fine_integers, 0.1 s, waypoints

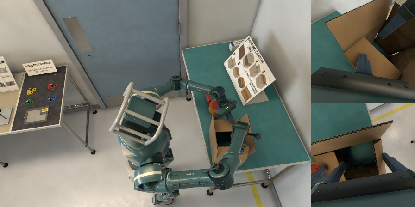R 533 -57 228, 12 -2 -99, -16 -99 0, 110. L 546 92 203, 32 -62 -71, -89 -46 0, 0. Base. Camera 144 -478 1468, -3 53 -85, 99 -13 -11
53310,-5670,22768,31153,-2504,1949,11000,54604,9203,20288,22099,-13508,9026,0,0,0,0

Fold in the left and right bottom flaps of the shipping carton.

53245,-4321,25084,31260,-2565,1937,11000,54634,8709,19689,22110,-13517,8947,0,-12,17,-3
